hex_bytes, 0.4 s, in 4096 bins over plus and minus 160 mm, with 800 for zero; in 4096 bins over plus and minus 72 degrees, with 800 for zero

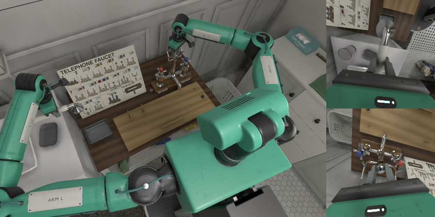R 128 869 807, 0 100 0, -60 0 -80, 26. L -405 799 388, 0 100 0, 49 0 -87, 23. Base. Camera 1141, 6 88 46, 100 -7 0

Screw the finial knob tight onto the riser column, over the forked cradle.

8017F782A800800800FFF800800800800800800FFF800800800
